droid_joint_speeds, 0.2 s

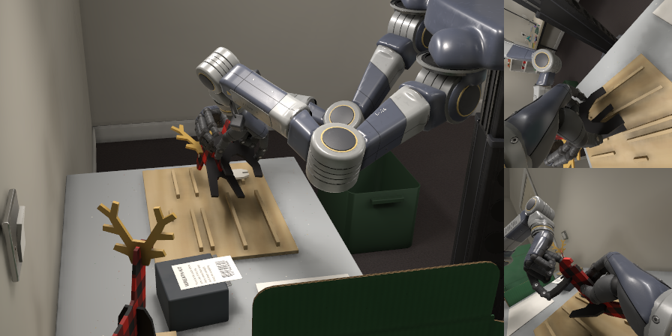R joints -42 53 76 71 37 -102 -35, 529 58 1004, -32 88 -36, 78 46 42, 0, tips 15 38 124, 21 54 125, 4 51 126, -13 48 121, -27 48 109. L joints 39 82 -73 80 108 -99 -121, 487 138 1009, 36 -24 -90, 88 40 24, 49, tips 16 -3 125, 16 -91 126, 6 -45 63, -10 -43 56, -22 -42 51. Torso joints 579. Base. Camera 385 1457 1662, 5 -89 -46, -100 -6 1

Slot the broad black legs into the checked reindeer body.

[0.00, -0.01, 0.01, -0.02, 0.01, 0.01, -0.02, 1.00, 0.000, 0.000, 0.000, 0.000, 0.000, 0.000, 0.000, 0.000, 0.000, 0.000, 0.000, 0.000, 0.000, 0.000, 0.000, 0.00, 0.01, -0.06, 0.02, 0.02, 0.06, 0.00, 0.65, -0.008, 0.002, 0.004, 0.000, 0.000, 0.000, 0.000, 0.000, 0.000, 0.000, 0.000, 0.000, 0.000, 0.000, 0.000, 0.009, 0.000, 0.000, 0.00]
